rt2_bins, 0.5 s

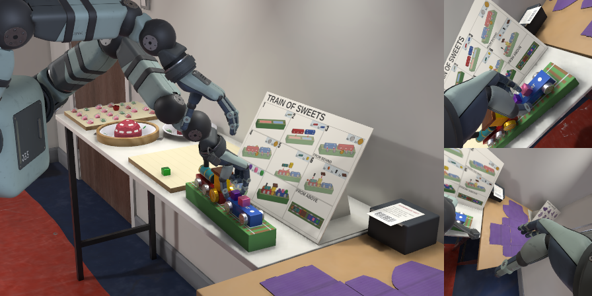R 551 -90 328, 0 0 -100, 100 0 0, 81, tips 13 -10 103, 18 89 104, 3 90 105, -11 90 102. L 585 90 112, -1 2 -100, -80 -60 0, 18, tips 13 -18 104, 12 -61 105, 6 -36 62, -8 -34 55. Base. Camera 729 -1238 685, -12 94 -33, 99 13 1

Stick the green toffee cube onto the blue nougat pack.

0 128 128 128 128 128 128 0 128 128 128 128 128 128 128 128 128 128 128 128 124 135 142 128 128 128 194 127 129 128 128 128 128 128 128 128 128 128 128 128 128 128
